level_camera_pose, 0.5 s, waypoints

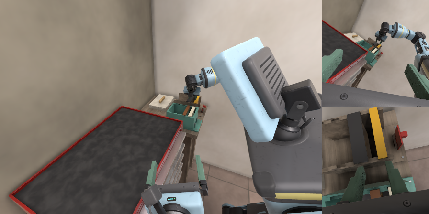R 234 545 990, 22 84 50, 91 0 -40, 36. L 34 340 251, 11 7 99, 96 -28 -8, 110. Base. Camera 1523, -1 53 85, 100 2 0
R559636497522584550591500460036 L508585313511507599596472492110 B500500500

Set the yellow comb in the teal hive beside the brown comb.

R574638521522585548591499459036
